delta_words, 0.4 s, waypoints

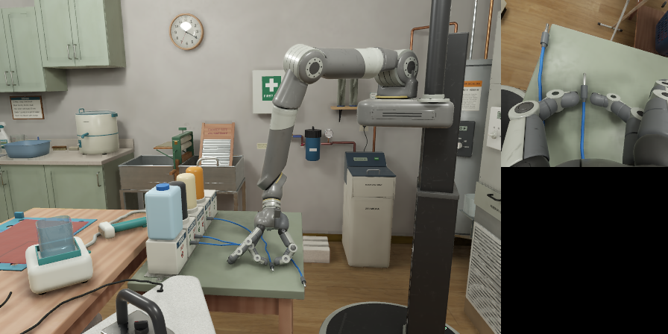R 53 539 1062, -5 80 -59, -99 -10 -5, 17, tips 0 -21 157, 30 122 160, 0 19 160, -30 123 158. Camera 1276, 0 21 98, 100 2 0

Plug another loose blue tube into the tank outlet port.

R down 2 tipaway 0 close 7t500504501i500504496m500496500r500502498
